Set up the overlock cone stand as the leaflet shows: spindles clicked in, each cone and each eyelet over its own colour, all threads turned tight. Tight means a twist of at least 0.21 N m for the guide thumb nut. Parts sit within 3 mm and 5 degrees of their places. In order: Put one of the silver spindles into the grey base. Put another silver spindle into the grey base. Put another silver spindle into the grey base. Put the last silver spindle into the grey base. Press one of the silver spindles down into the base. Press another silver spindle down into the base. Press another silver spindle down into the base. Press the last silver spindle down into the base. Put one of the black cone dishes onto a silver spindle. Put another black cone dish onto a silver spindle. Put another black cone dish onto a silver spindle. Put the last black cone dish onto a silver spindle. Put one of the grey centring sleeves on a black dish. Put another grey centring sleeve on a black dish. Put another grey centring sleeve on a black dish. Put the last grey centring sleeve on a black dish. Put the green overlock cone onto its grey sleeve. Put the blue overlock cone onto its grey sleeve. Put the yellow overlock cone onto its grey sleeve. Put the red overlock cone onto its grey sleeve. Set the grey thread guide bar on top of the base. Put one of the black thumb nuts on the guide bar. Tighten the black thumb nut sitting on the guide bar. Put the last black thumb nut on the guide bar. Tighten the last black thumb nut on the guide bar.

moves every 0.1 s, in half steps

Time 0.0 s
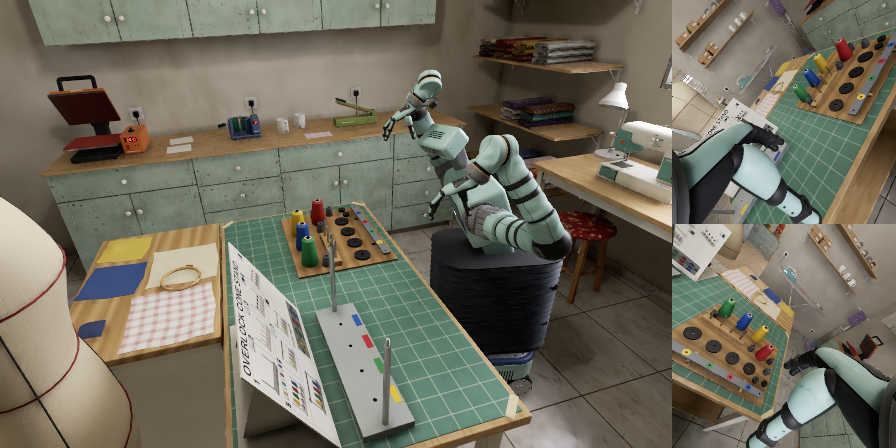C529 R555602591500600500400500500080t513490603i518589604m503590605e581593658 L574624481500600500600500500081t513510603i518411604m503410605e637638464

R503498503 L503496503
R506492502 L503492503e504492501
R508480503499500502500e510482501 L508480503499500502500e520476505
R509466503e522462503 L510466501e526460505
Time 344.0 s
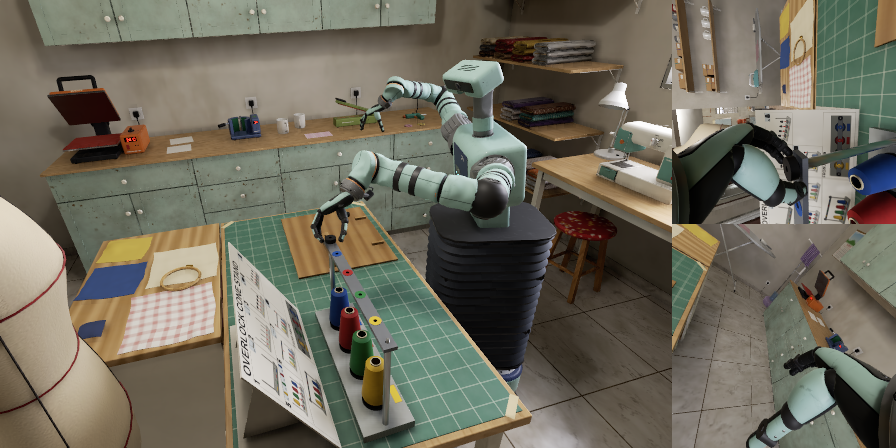C529 R538617677500600500411500545080t513490603i518589604m503590605e620591705 L494623455497577436600500495035t513484604i520437606m505437605e582597448

L496496505498462499500e455498526
L497498503498462499500
L498496501499462502500
L498496499499462502500
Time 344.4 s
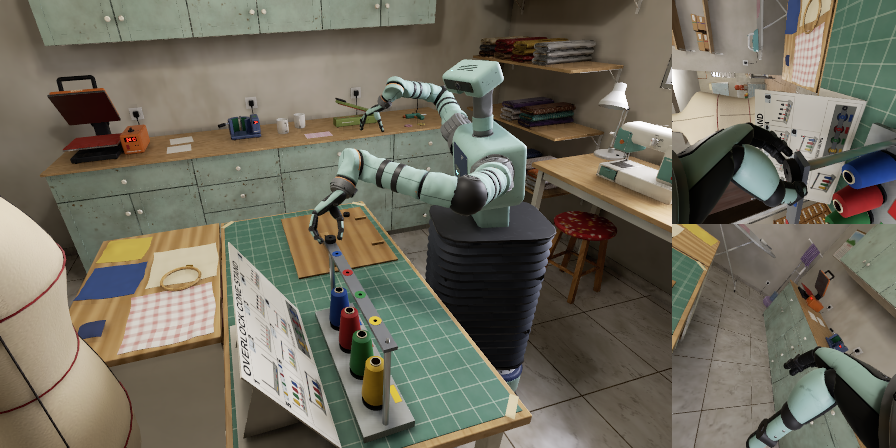C529 R537617677500600500411500545080t513490603i518589604m503590605e620591705 L493623456517577438596500527035t513484604i520437606m505437605e573597454

L499496498500462500500
L499496498500462500500
L499498498500462500500
L499498498500464500500
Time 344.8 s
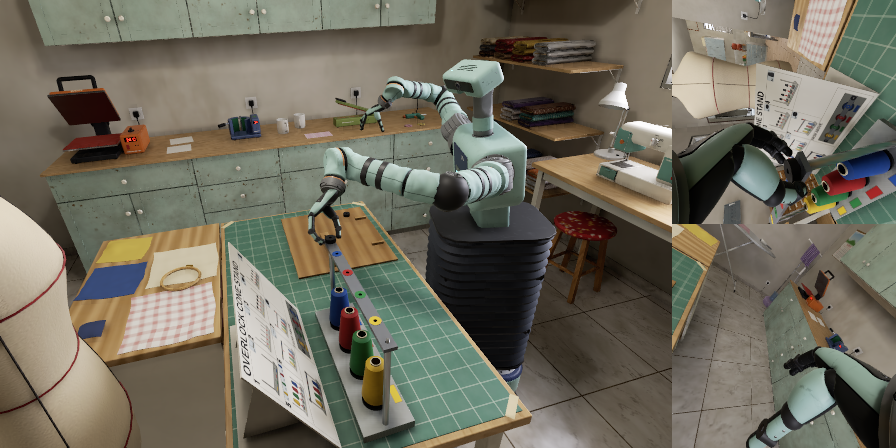C529 R538617677500600501411500545080t513490603i518589604m503590605e620591705 L493623455533577445586500551035t513484604i520437606m505437605e564597460

L499496498498464499500
L499496498498464499500
L501496498499478502500
hold
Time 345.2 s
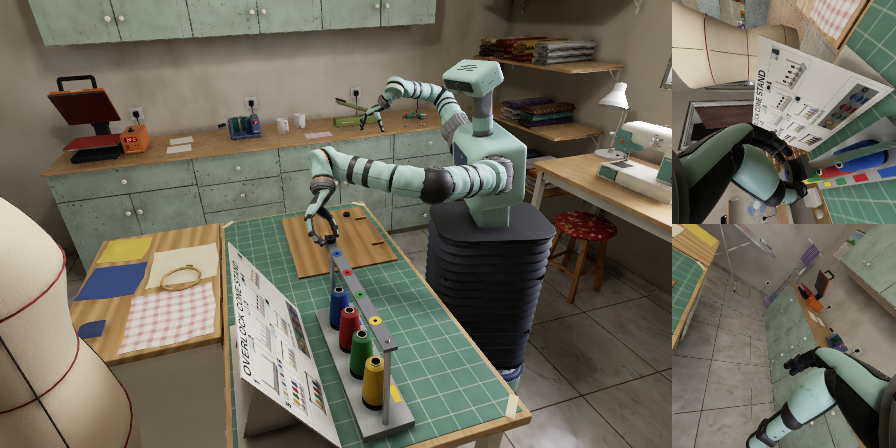C529 R538617677500600500411500545080t513490603i518589604m503590605e620591705 L492623455546576455569500572035t513484604i520437606m505437605e558596467

L504498499500500500500
hold
hold
hold
Lt499495500i500506500m500505500
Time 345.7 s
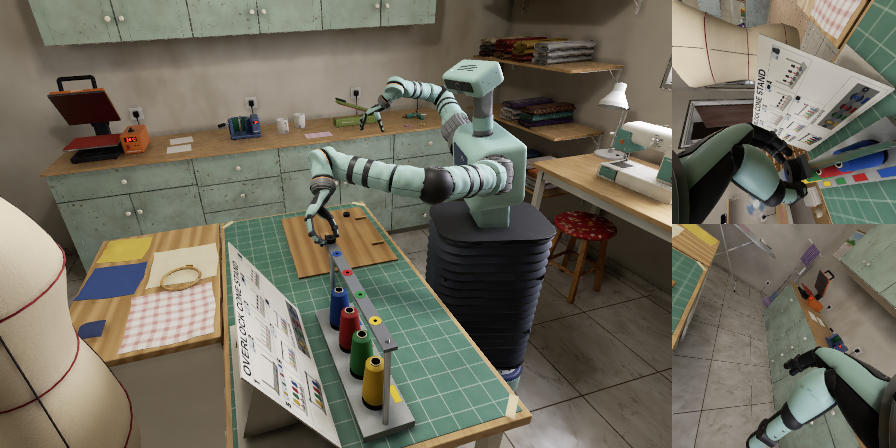C529 R538617677500600500411500545080t513490603i518589604m503590605e620591705 L492623455547577456569500573034t513484604i520437606m505437605e558596467

Lt499490500
Lt499493500i500506500m500505500
Lt500501500i500506500m500505500
Lm500505500
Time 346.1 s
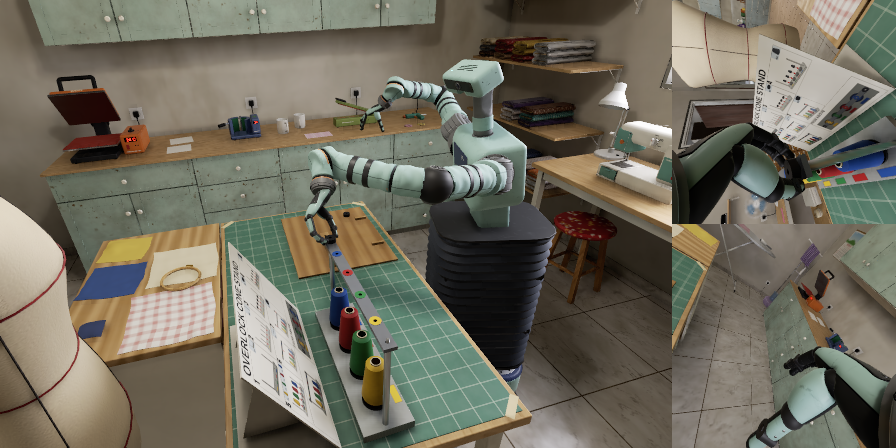C529 R538617677500600500411500545080t513490603i518589604m503590605e620591705 L492623455547577456569500573024t513480605i520444606m505443606e558596467

Lt501489497i499505498m500504498
Lt502477493i498509497m500508496
Lt503468488i498512495m499511494
L504496499500508500500t502471489
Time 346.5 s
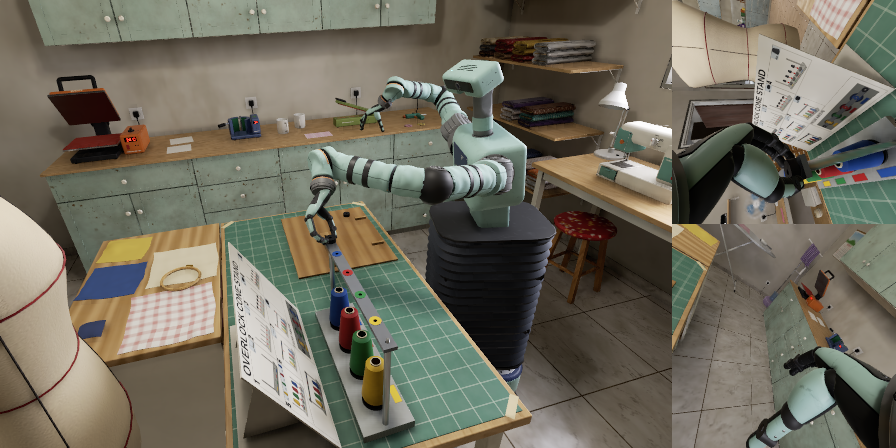C529 R538617677500600500411500545080t513490603i518589604m503590605e620591705 L492623456546577455569500572020t514477604i520446605m505444605e558596467

L506498500500524500500t502472489i498514495m499513495
L506498500500536500500
L506498500500540500500t500474490
L506498500500540500500t498475491i498514496m501512495
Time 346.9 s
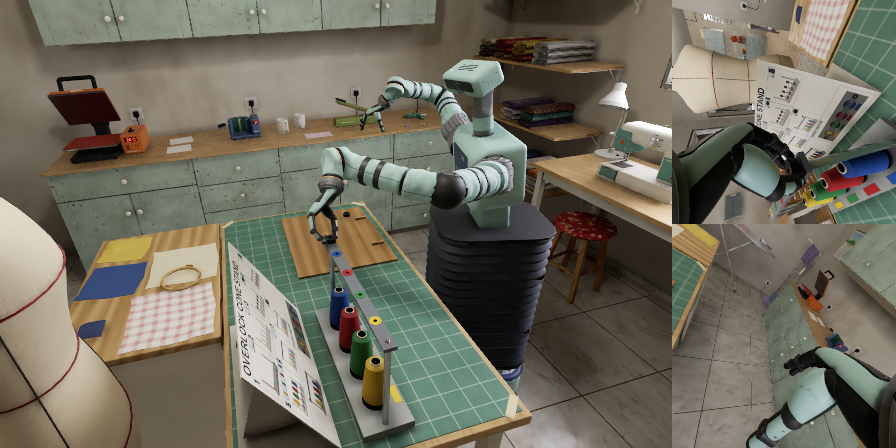C529 R538617677500600500411500545080t513490603i518589604m503590605e620591705 L493623456535577446583500555020t517476604i520444606m504444605e564597461

L506500500500540500500t497477492
L506498502500540500500t497478492i498514495m501511495
L505498504500540500500t496480493m500510495
L505498504500540500500t495481494
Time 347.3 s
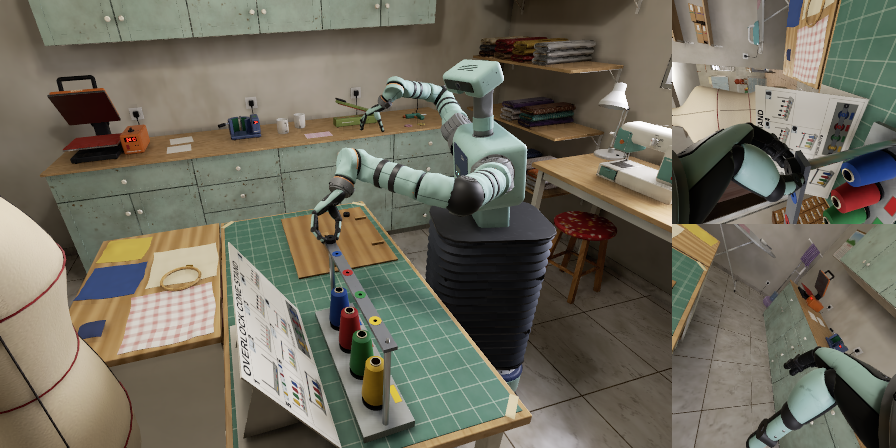C529 R538617677500600500411500545080t513490603i518589604m503590605e620591705 L493623456516576437597500525019t516476604i519444605m505444605e572598454

L506498500500540500500t495482494i499514496m499509496
L507498498500530500500t495481494i499511497m500510496
L505498497500514500500t495481493m500510495
Lt494482494m500511495
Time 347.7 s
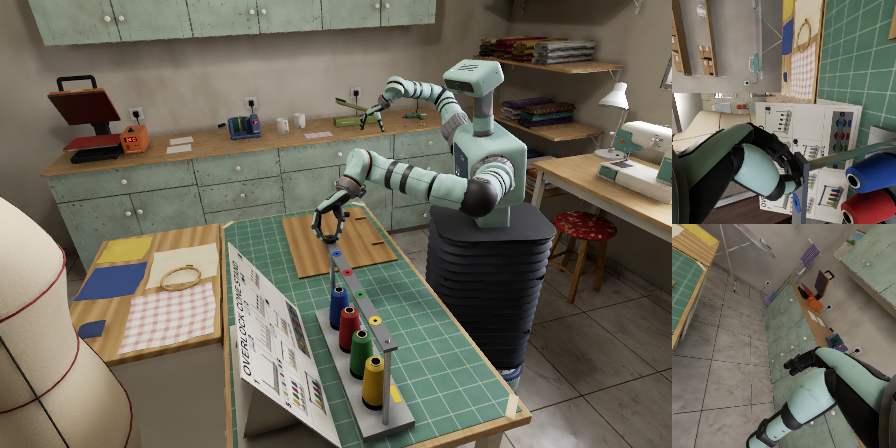C529 R538617677500600500411500545080t513490603i518589604m503590605e620591705 L493623456505576435600500508018t516475603i519445606m505443606e579597450

L501498496502502501500
Lt493484494
hold
Lt492484494
hold
Lt491483494
Lt495491497i500506498m500506497
Lt501500500i500499500m500500501
Lt500501500m500499500
Lt499502500i500498500m500498500
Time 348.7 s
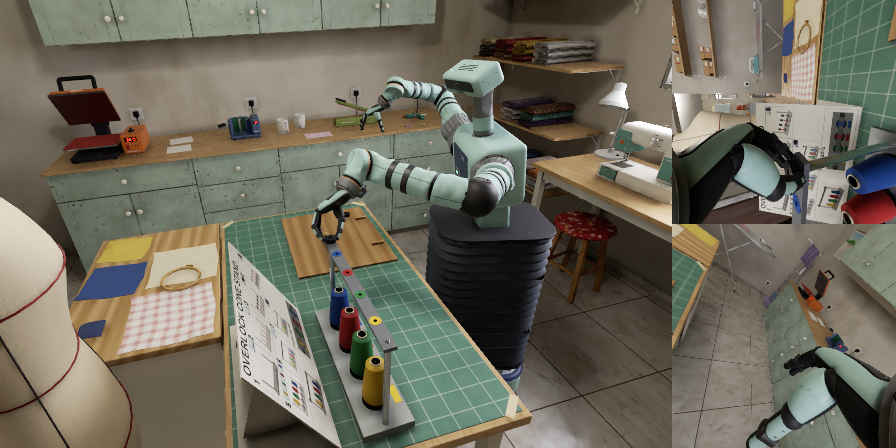C529 R538617677500600500411500545080t513490603i518589604m503590605e620591705 L493623456504577436600500507021t518476603i519443606m505442607e579597450

Lt499502500i500498500m500498499
Lt499502500i500497500m500497500
Lt497506501i500495500m500495500
Lt496508501
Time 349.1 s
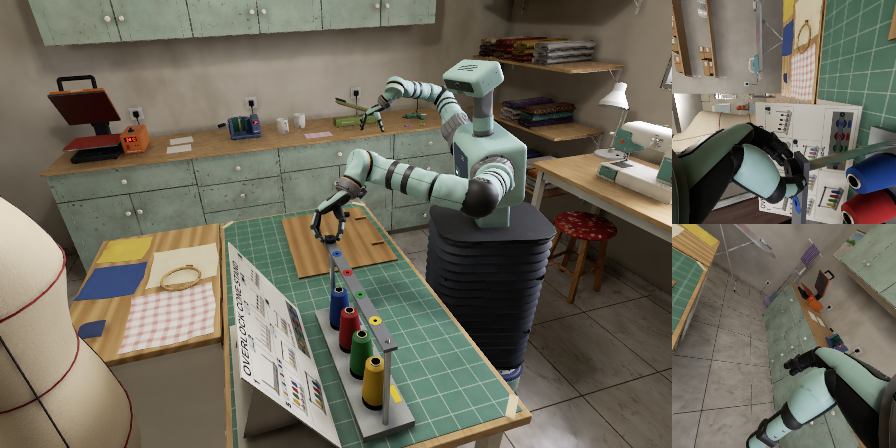C529 R538617677500600500411500545080t513490603i518589604m503590605e620591705 L493623456504577436600500507027t517479604i519440606m505439606e579597450

Lt496506501m501498500
Lt498502500m501500499
hold
hold
hold
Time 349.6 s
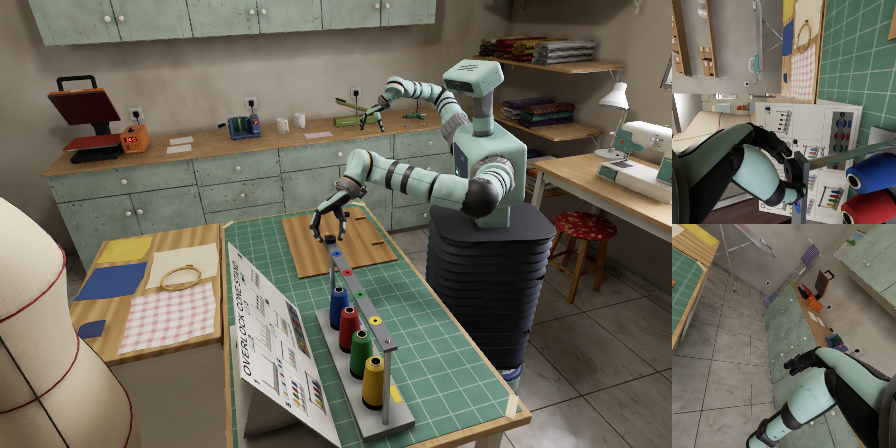C529 R538617677500600500411500545080t513490603i518589604m503590605e620591705 L493623456504577436600500507034t513484604i520438606m506438605e579597450

L500498500500486500500
L501498498500474500500
L498498499500470500500
L498498499500470500500
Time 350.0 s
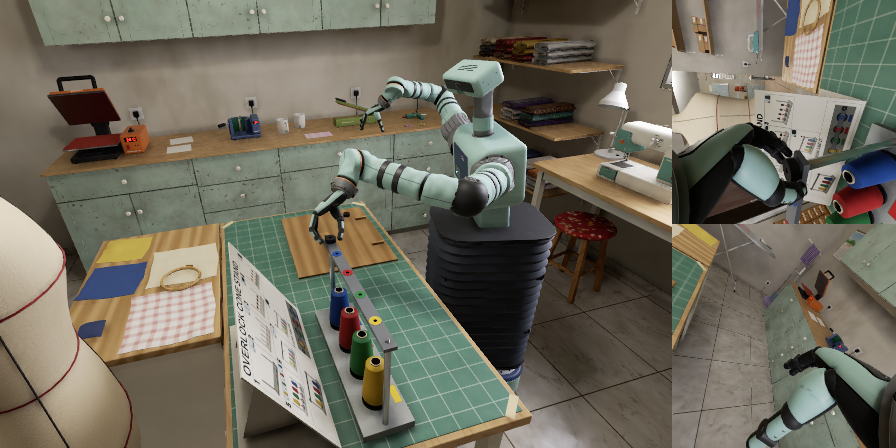C529 R538617677500600501411500545080t513490603i518589604m503590605e620591705 L493624455515577438597500523034t513484604i520438606m506437605e574598453

L498496499498470501500
L500496500498470501500
L501496498500470500500
L499498498500472500500
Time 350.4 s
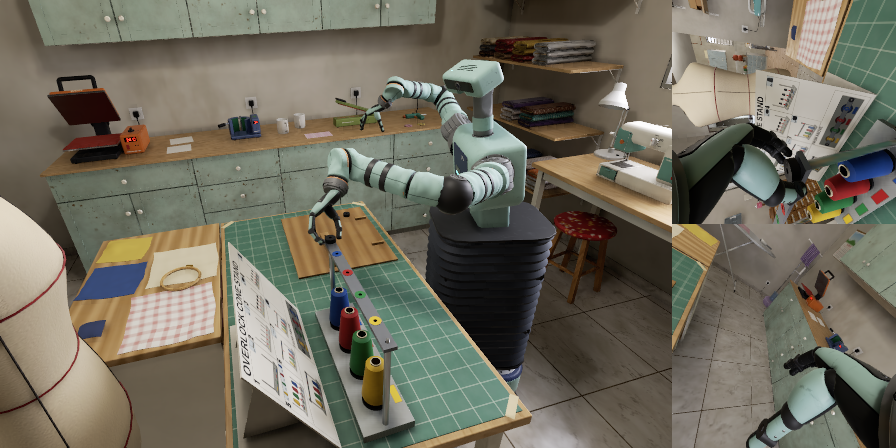C529 R538617677500600500411500545080t513490603i518589604m503590605e620591705 L493623455528577442589500545034t513484604i520437606m506437605e567598457

L500498500500482500500
hold
hold
hold
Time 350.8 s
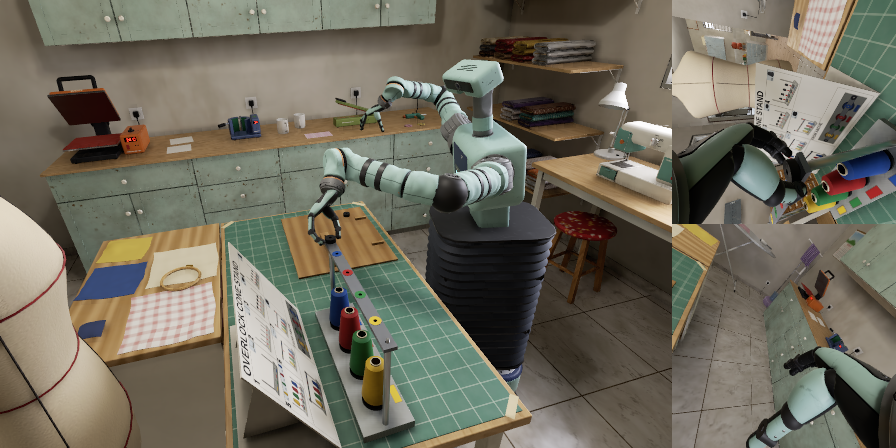C529 R538617677500600500411500545080t513490603i518589604m503590605e620591705 L493623455533577445586500552034t513484604i520437606m506437605e565598459

L502496499t499495500i500506500m500505500
hold
Li500506500m500505500
Lt500496500i500505500m500505500
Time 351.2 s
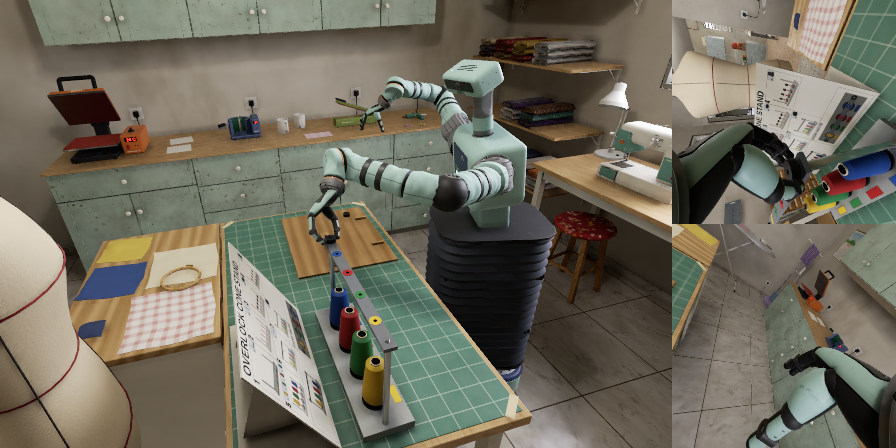C529 R538617677500600500411500545080t513490603i518589604m503590605e620591705 L492623455533577445586500552024t512480604i520444606m506443605e565598459

Lt500501500m500505500
Lt501490498i500505499m500504499
Lt502479493i499510496m499508496
Lt503471489i498514494m499512494
L504498501500506500500
L504496501500520500500t503472489i498515495m500513495
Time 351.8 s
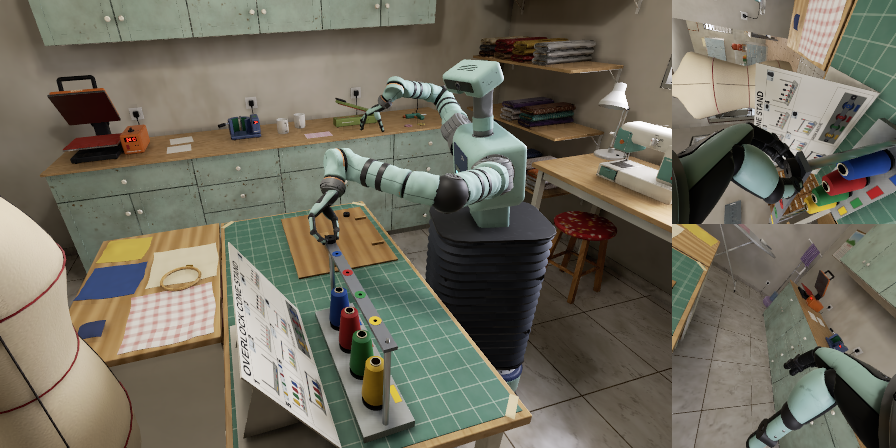C529 R538617677500600500411500545080t513490603i518589604m503590605e620591705 L493623455532577444587500550020t513478604i520445605m505445605e566598459

L506496502500528500500t503475491i498514495m500511495
L506496502500530500500m500512495
L506498502500532500500t501475491i498516495
L506498502500532500500t500476491i499515495m499511495
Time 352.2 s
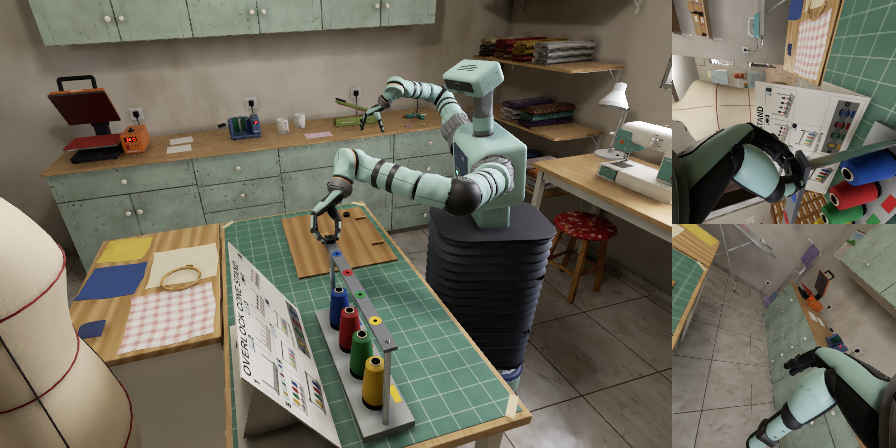C529 R538617677500600500411500545080t513490603i518589604m503590605e620591705 L493623455519576438596500529020t515477604i519444605m506445605e572598454

L506498502500532500500t499478492
L506498502500532500500t498479493
L504498499500524500500t497481494i498514496
Li498513496m500510495
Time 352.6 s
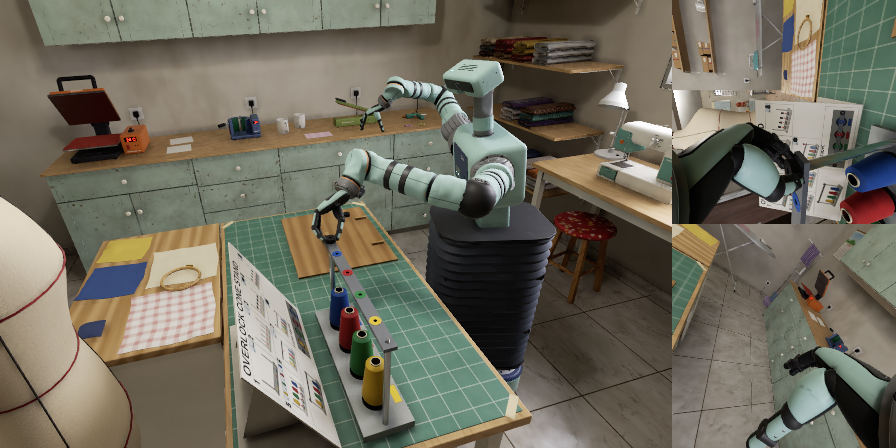C529 R538617677500600500411500545080t513490603i518589604m503590605e620591705 L493623456506576435600500508018t516476604i520445605m504445605e578598450

Lt496482494
Lt495483495
Lm501510496
hold
Lt494483494i498512496
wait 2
Lt496492498i500506498m500505498
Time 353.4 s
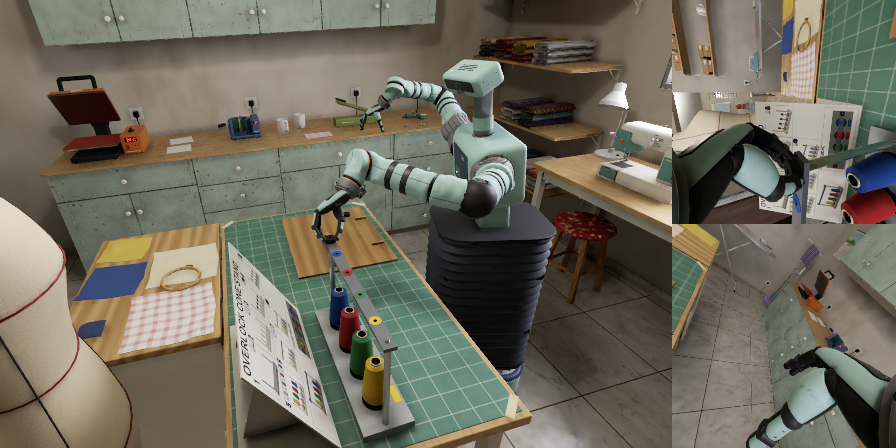C529 R538617677500600500411500545080t513490603i518589604m503590605e620591705 L493623456505576436600500508019t516476604i520445606m505444606e578598450

Lt501500500i501500500m500501500
Lt500501500i500499500m500499500
Lt500502500i500498500m500498500
Lt499502500i500498500m500498499
Lt499502500i500497500m500497500
Lt498506501i500493500m500495500
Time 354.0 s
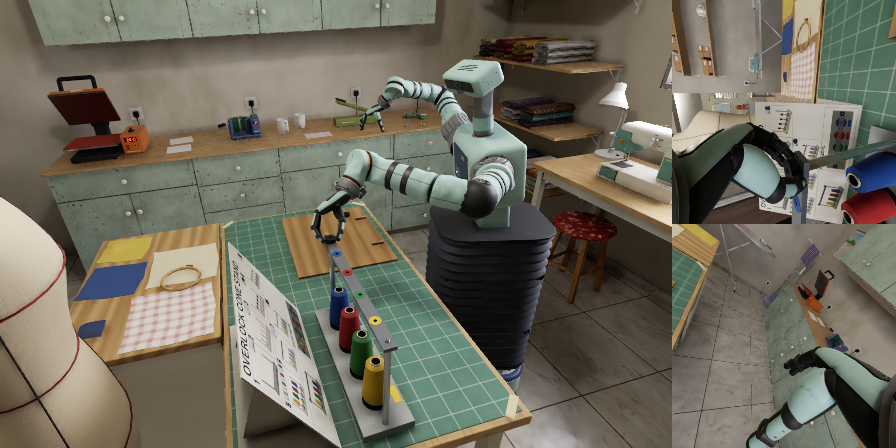C529 R538617677500600500411500545080t513490603i518589604m503590605e620591705 L493623456505576436600500508024t517479604i520442606m505442606e579598450

Lt497507501m500496500
Lt497504501i500497500
Lt498501500
L504488501i500501500
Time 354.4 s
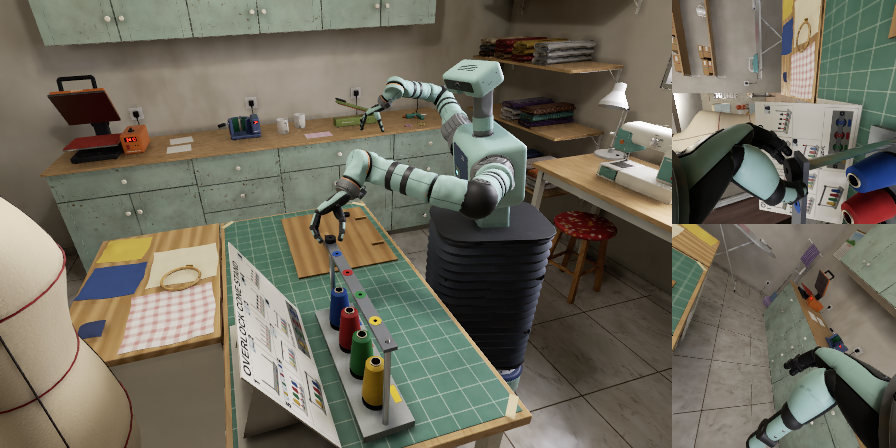C529 R538617677500600500411500545080t513490603i518589604m503590605e620591705 L493623455505576436600500508035t514485605i520436606m505438606e579598450

L504472501
L504468514502500501500t500502500i500499500m500498500
L506478537504500501500
L508494565506498502500
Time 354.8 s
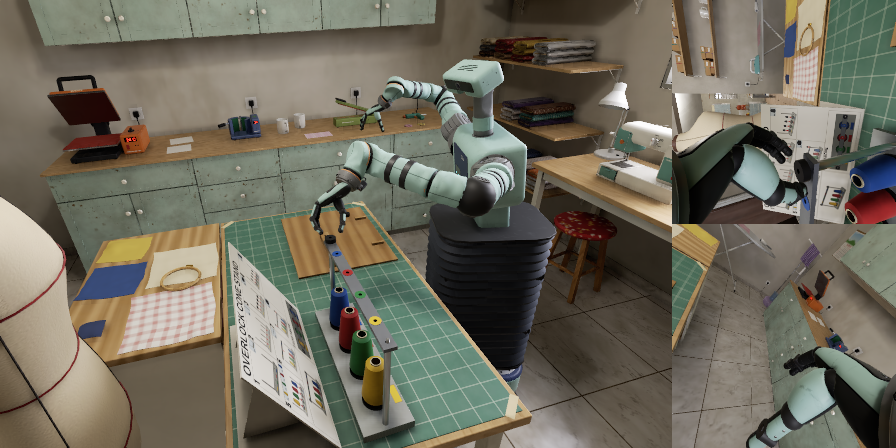C529 R538617676500600501411500545080t513490603i518589604m503590605e620591705 L493619459504577437600500507037t513485605i520436606m505436606e577597451

L511510589510496501500
L512520600513496500500e460498530
L511526602513496500500e459494533
L511528602512496502500e456500537
